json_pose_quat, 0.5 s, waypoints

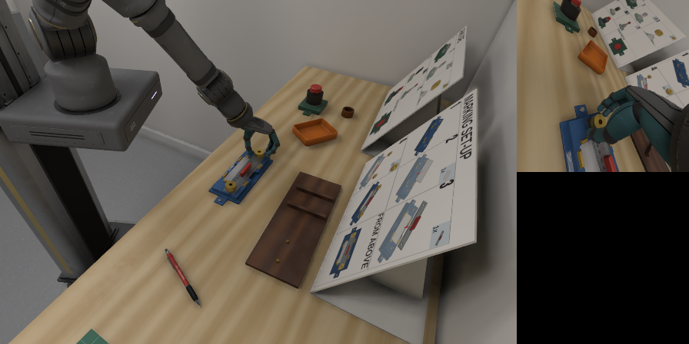R 485 -9 35, 0 0 -100, 98 22 0, 34, tips 13 16 105, 18 62 105, 3 62 105. Camera 512 -654 539, -3 74 -67, 100 8 4
{"arm": {"position": [0.485, -0.009, 0.035], "rotation": [0.001, 0.625, 0.780, 0.000], "gripper": 0.034, "thumb": [0.013, 0.016, 0.105], "index": [0.018, 0.062, 0.105], "middle": [0.003, 0.062, 0.105]}}

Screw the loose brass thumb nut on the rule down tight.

{"arm": {"position": [0.482, -0.013, 0.035], "rotation": [0.000, -0.003, 1.000, 0.002], "thumb": [0.012, 0.015, 0.105], "index": [0.018, 0.063, 0.105]}}
